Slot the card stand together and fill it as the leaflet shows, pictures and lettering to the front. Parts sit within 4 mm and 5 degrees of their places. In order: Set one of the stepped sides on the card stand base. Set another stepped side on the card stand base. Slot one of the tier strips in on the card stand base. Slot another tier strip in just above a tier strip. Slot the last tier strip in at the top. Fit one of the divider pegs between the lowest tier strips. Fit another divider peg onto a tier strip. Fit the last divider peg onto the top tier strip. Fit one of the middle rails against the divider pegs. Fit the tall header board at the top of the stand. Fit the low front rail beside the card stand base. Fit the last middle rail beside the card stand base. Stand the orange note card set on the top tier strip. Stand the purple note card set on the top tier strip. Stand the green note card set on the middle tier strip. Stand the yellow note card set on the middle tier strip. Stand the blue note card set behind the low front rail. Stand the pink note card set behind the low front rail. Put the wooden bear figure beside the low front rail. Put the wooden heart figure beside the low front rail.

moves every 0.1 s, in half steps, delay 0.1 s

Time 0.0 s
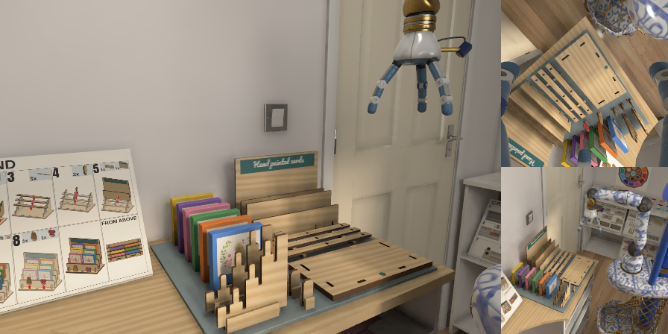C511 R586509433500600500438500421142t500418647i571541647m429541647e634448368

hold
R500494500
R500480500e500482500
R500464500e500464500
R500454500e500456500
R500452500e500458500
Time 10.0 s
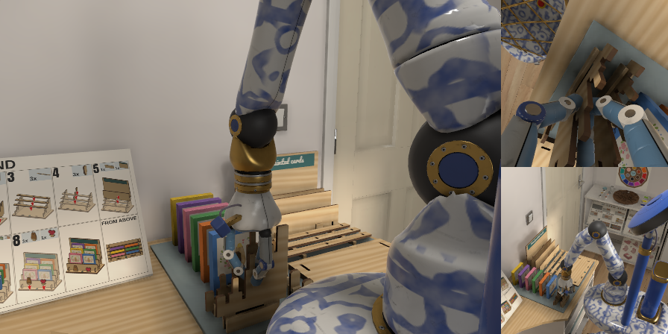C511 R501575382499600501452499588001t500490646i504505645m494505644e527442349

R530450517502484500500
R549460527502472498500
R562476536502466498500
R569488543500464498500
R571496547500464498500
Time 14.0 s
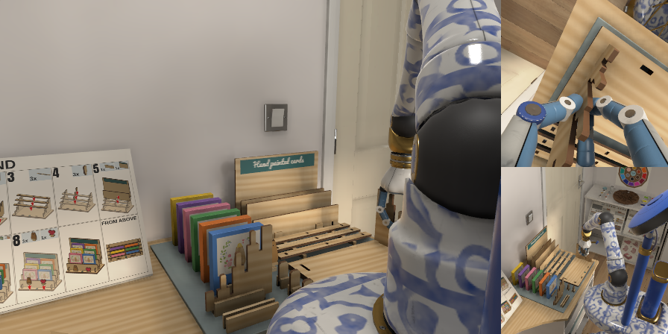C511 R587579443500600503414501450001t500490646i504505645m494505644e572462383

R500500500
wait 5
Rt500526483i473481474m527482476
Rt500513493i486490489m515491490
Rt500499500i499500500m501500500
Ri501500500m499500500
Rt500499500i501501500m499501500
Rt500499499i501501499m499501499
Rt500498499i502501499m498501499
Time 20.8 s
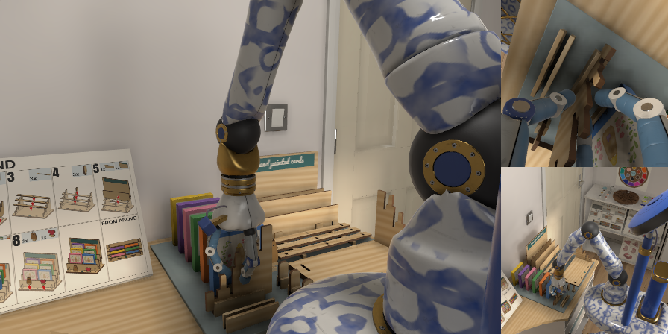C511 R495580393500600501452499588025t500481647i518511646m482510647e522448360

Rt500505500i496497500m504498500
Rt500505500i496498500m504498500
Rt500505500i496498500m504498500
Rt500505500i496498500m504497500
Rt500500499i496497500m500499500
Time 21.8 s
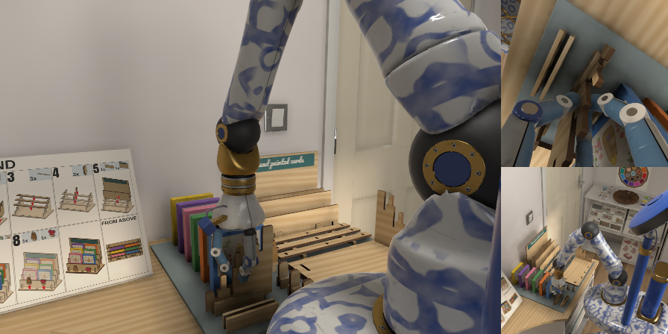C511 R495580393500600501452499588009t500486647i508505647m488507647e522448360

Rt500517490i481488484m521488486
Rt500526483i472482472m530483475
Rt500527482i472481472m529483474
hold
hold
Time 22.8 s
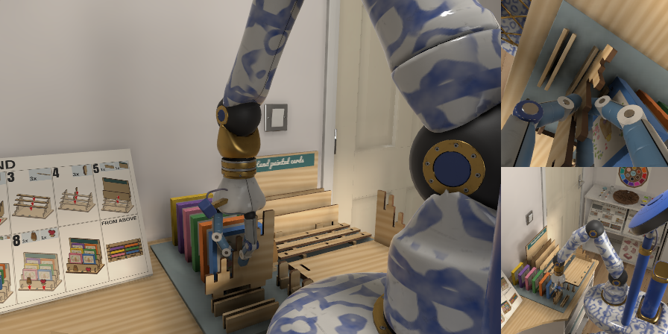C511 R495572393499600501451499587001t500489645i503504645m493504644e527444355

R523464510500470498500
R526476513500464498500
R528484513500464498500
R530488515500466498500
R532492517500464498500
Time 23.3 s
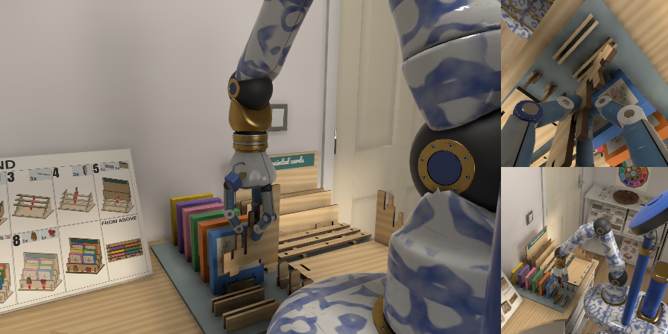C511 R500563395500600501431499573001t500489645i503504645m493504644e534440351

R532496517500464498500
R532498517500466498500
R532500517500466498500
R532500519500466498500
R532500519500466498500
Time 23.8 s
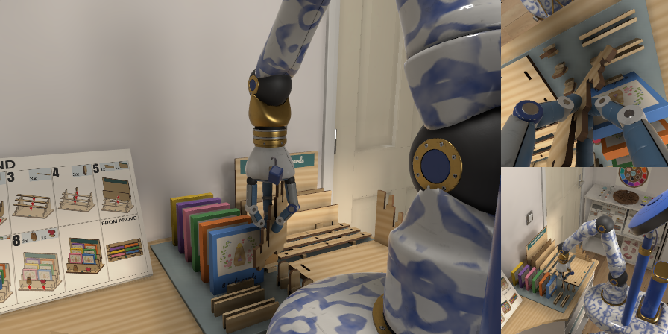C511 R509561400501600501411500546001t500489645i503504645m493504644e539440352

R532500517500464498500
R532500517500464498500
R532500519500466498500
R532502519500466498500
R532502517500464498500
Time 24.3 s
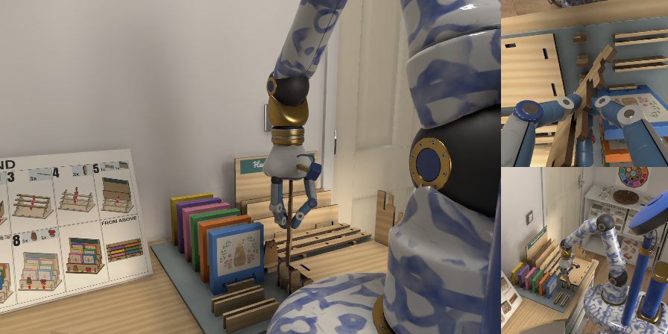C511 R519561405502600501401502510001t500489645i503504645m493504644e542440354

R530506517500464500500
R530510515502466500500
R530516515502466498500
R528522515502464498500
R526528515502464500500
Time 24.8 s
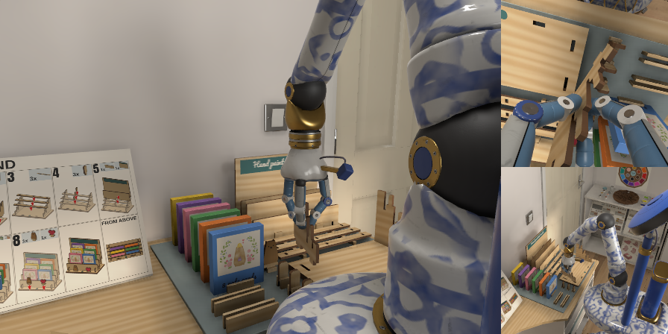C511 R527564410502600502403502476001t500489645i503504645m493504644e546442358

R523534512502466500500
R519540508502474500500
R513542507502482500500
R506526503
hold
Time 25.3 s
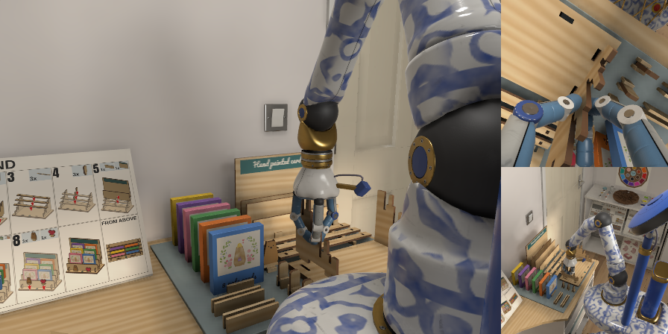C511 R533574414501600503413503450000t500489645i503504645m493504644e549446367

hold
hold
R500500500
R500504502498500502500
R502508502
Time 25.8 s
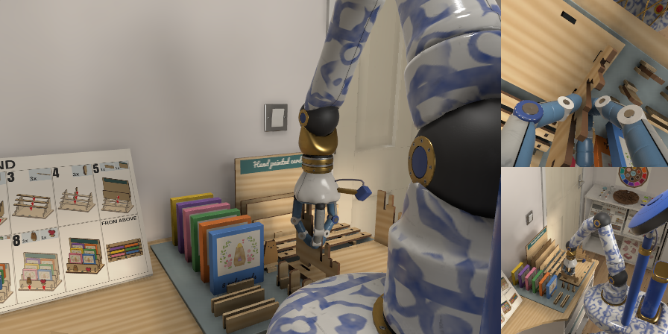C511 R533575414501600503414503450000t500489645i503504645m493504644e548446368

R502508502
R500506498
R500506498
R500508500
R500508500
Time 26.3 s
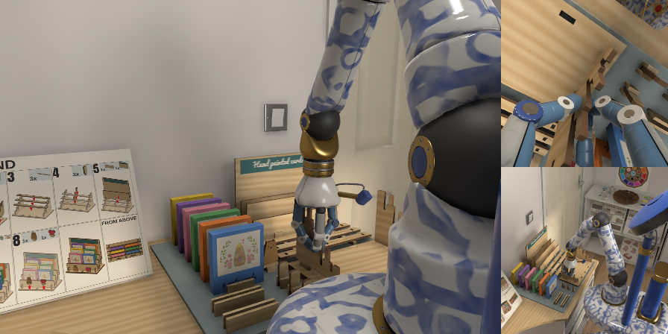C511 R533578414500600502414502450001t500489645i503504645m493504644e549448370

R500508500
R500510500
R500510500
R500506500
R500500500
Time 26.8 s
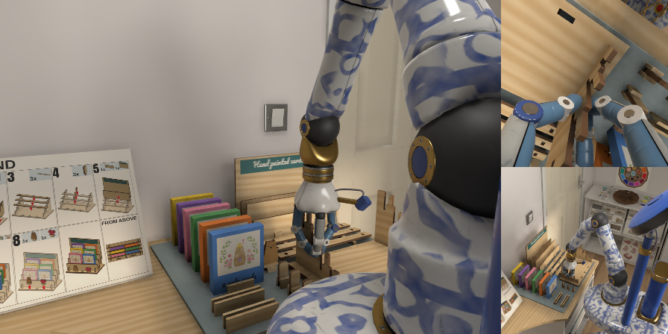C511 R533580414500600503414502450000t500489645i503504645m493504644e548449372

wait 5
Rt500525484i473482474m526484477
Rt500512494i486491490m514492491
Rt500499500i499500500m501500500
Ri501500500m499500500
Rt500499500i501500500m499501500
Rt500499499i501500499m499501499
Rt500498499i502501499m498501499
Rt500491500i513506500m493504501
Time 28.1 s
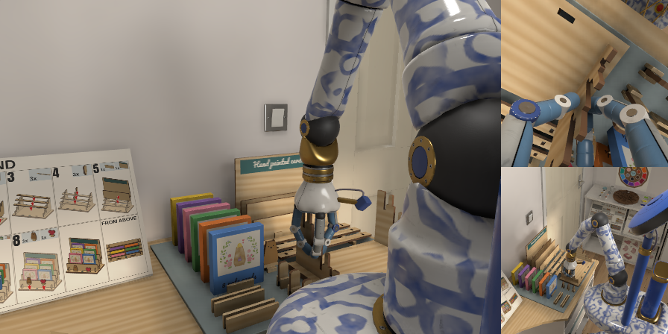C511 R533580414500600503414502450007t500485646i506506645m491506645e548449372

Rt500490501i516507501m492504502
Rt500495501i511504501m493503502
Ri504501501m496502501
hold
Rt500501500m498501500
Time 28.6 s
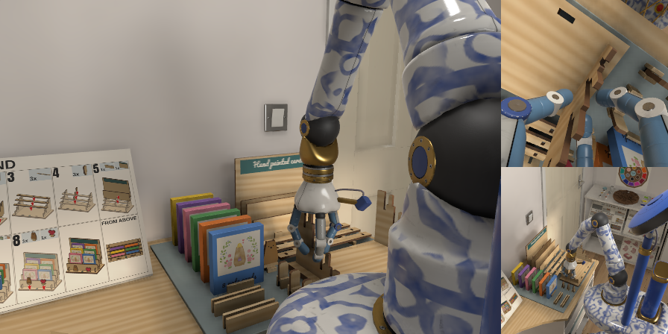C511 R533580414500600503414502450028t500477646i519511646m482510646e548449372

hold
hold
hold
hold
hold
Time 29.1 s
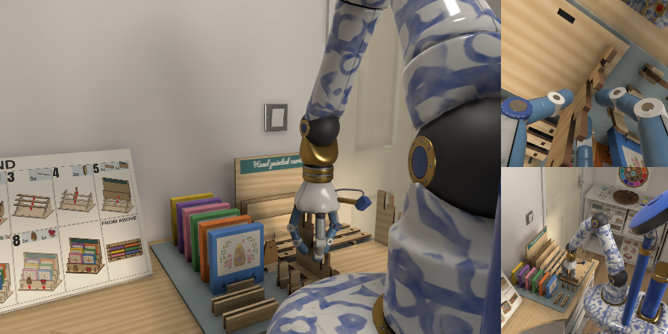C511 R533580414500600503414502450028t500478646i519511646m481511646e548449372

R500470500
R500438500
R500422498
R500418500498502502500
R502424504498504502500
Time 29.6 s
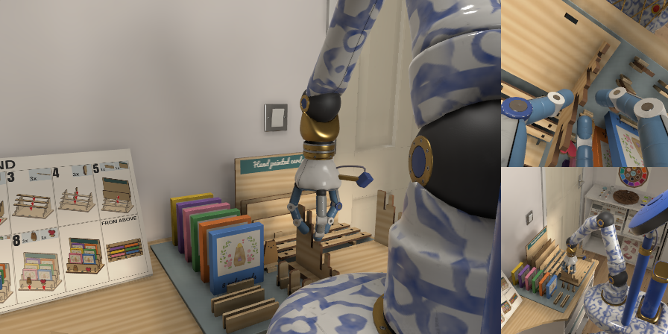C511 R533567414500600503413502450028t500478646i519511646m481511646e550444363

R507436507498506500500
R514458521498518500500
R521480532498530500500t500497500i503502500m497502500
R526498538498536500500t500494500i506503500m494503500
R528506537500538500500t500494500
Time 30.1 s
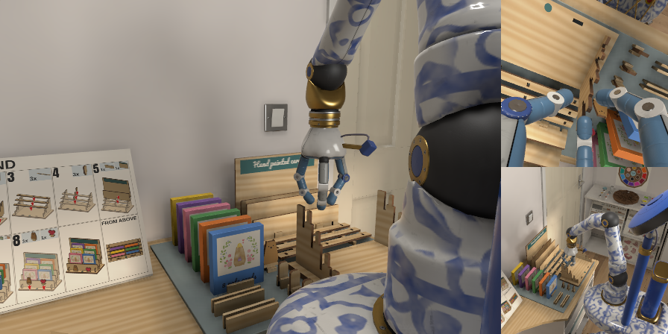C511 R537554419500600502406501466031t500476646i520512646m479512646e552440356

R526512538500538500500
R524516538500536502500
R522520538500536500500
R520522536500538500500
R513524533500538500500
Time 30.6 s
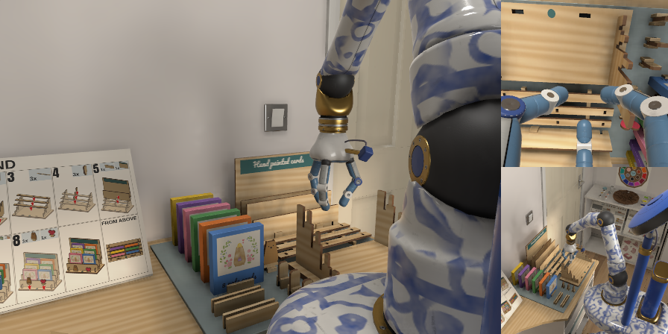C511 R543559429500600501400500501041t500471646i525514646m475514646e553445365

R509526531500536500500
R505528532500536500500
R505528532500538500500
R505528532500538500500
R505530530502536500500
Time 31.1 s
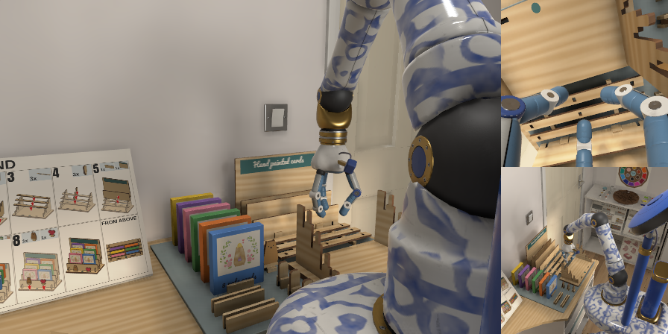C511 R545566438500600500407500537041t500471646i525514646m475514646e551451375

R503530530502536500500
R503530530500538500500
R503530530500538500500
R505530530500536500500
R505530530500538500500
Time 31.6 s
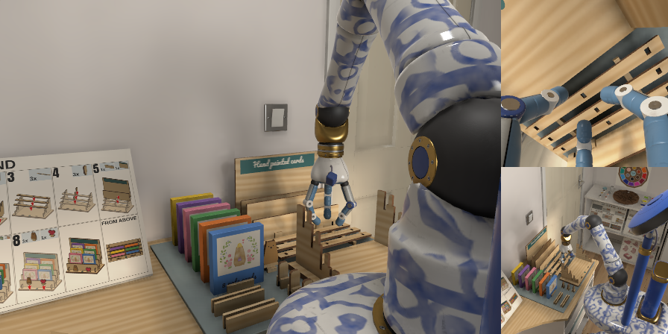C511 R546574446500600499424500564041t500471646i525514646m475514646e549459384

R505530530502538498500
R501530528502536500500
R502526524500530500500
R503514514500518500500
R500504504
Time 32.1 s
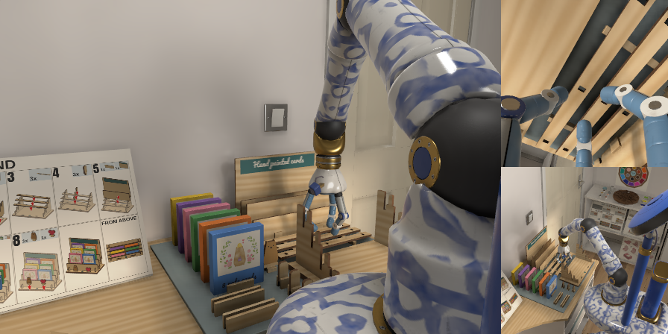C511 R547582454500600499451501587041t500471646i525514646m475514646e546468391

hold
hold
R500520500
R500540500
R500546500
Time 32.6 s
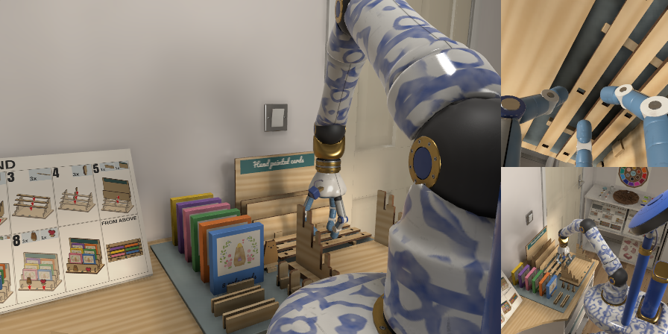C511 R547586454500600499452501588041t500471646i525514646m475514646e546470392

R500540500
R500522500502500500500
hold
hold
Rt500502500i498499500m502499500
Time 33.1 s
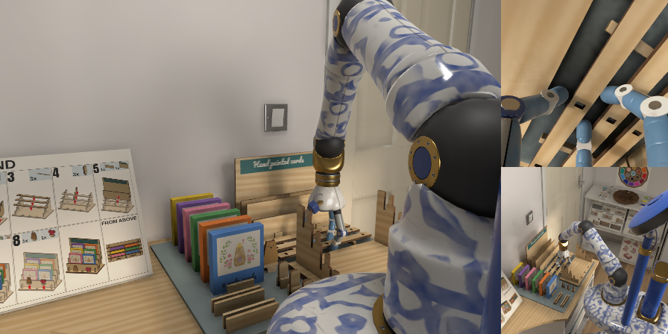C511 R547593454500600500452500588041t500471646i525514646m475514646e546474395

Rt500505500i496498500m504498500
hold
Rt500505500i496498500m504498500
Rt500502500i496498500m504498500
Rt500499500i496497500m501499500
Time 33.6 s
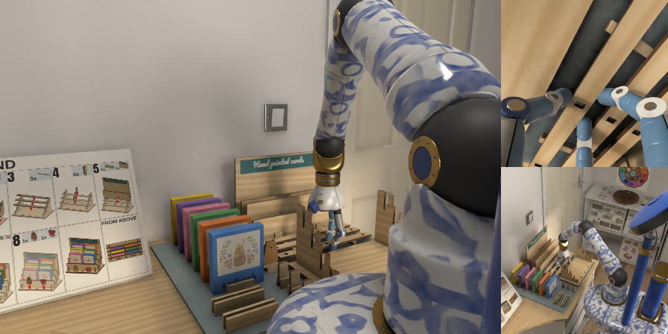C511 R547592454500600500452500588033t500476647i521513647m479512646e546474395

Ri496497500m499500500
Ri496497500
Ri495497500
Rt500507498i494496497m507496498
Rt500513495i488492493m514492494
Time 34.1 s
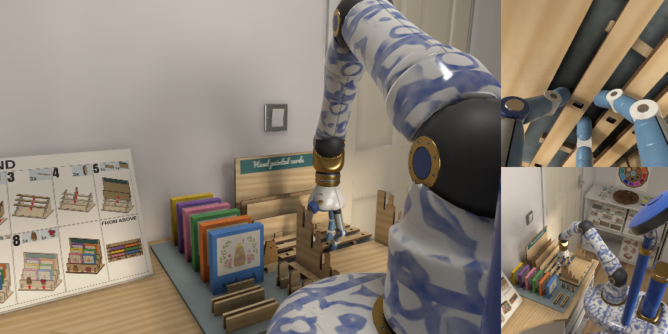C511 R547592454500600500452500588031t500474647i516510647m479512647e546474395

Rt500517493i484489489m519489490
Rt500516493i487488491m513490493
Rt500518492i493488494m506491496
Rt500517493i498488497m500492499
Ri499487497m500491499
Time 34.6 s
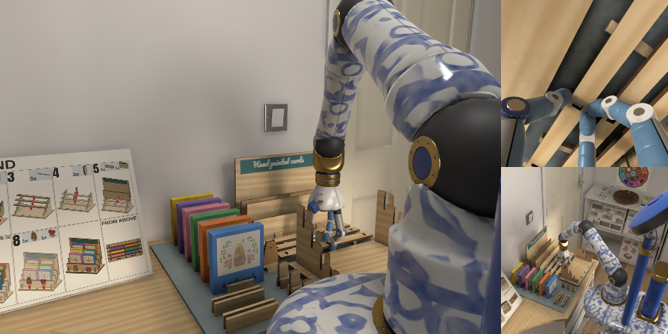C511 R547593454500600500452500588015t500476646i506509642m492509642e546474395

hold
R500496500i499486496m500490497
R500472500
R502442500i500486496m499490498
R504418500498500498500t500519491i501486497m498490499
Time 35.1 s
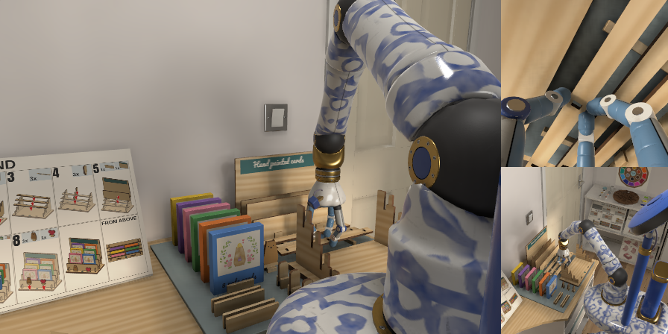C511 R547590454500600500452500588015t500475647i506507643m492507642e546473394

R506402501496500496500
R508396501494500497500i502486497m497491499
R510398497494500497500
R515410486496500496500t500520491i502487497m496490499
R520426476496500496500
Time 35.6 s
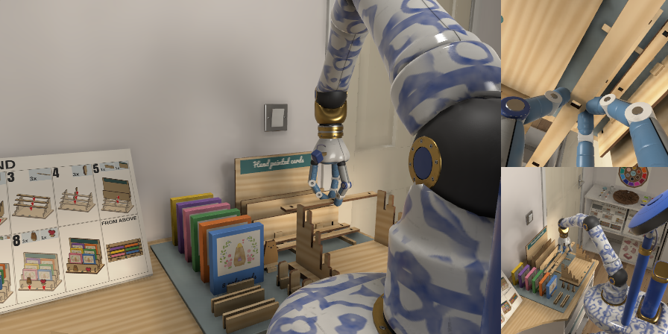C511 R549562454503600497452504588015t500474647i507507643m491507643e546461385

R526446459494500497500
R532468444494500497500
R537488430494500497500
R540506419494500497500
R534528424
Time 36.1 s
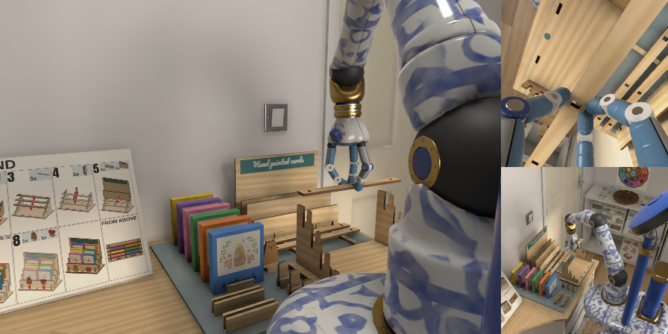C511 R558552439506600493452509587015t500474647i507507643m491506643e548451374

R526546437496500498500
R517568450494500499500t500521490
R510582461494500499500
R505576475
R501560488
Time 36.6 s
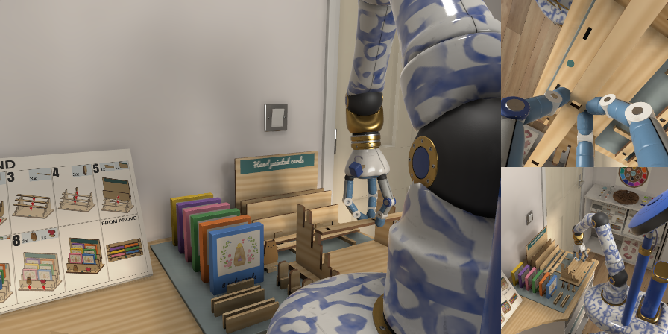C511 R564569424507599489452513587015t500474647i507507643m491507643e550450373

R500534496
hold
hold
hold
hold
R498504500500498496500
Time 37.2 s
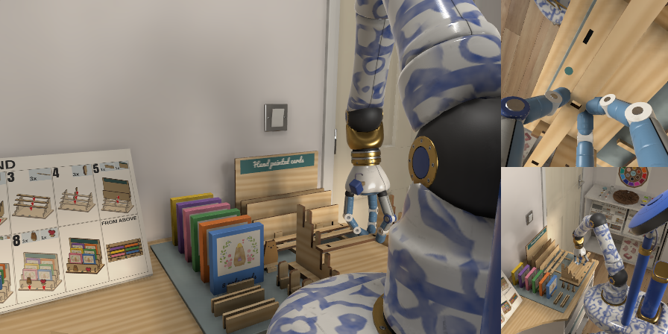C511 R564575423507599489452513587015t500474647i507507643m491507643e550453377

R496506502499498494500
R496508502
R500508500
R502506500
R500506500
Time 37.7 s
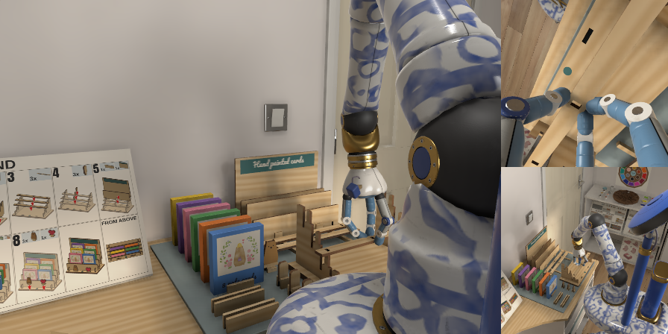C511 R563577424510599488452515586015t500474647i507507643m491507643e548454378

R500510500
R500510500
R500510500
R500510498
R500512500
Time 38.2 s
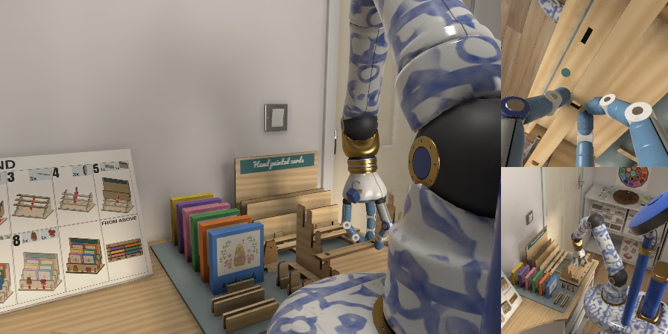C511 R563579424510599488452515586015t500474647i507507643m491507643e548455380

R500512500
R500510500
R500510500
R500510500
R500508500
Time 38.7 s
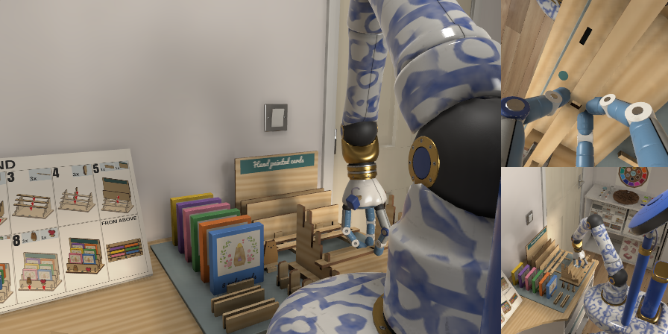C511 R563583424510599488452515586015t500474647i507507643m491507643e548457381

R500506500
R500504500
R500504500i503488498
R500500500
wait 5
Rt500513495i501493499m498495500
Rt500502499i500499500m500499500
Rt500499500i501500500m499500500
Rt500499500i502500500m498500500
Rt500499500i503501500m497501500
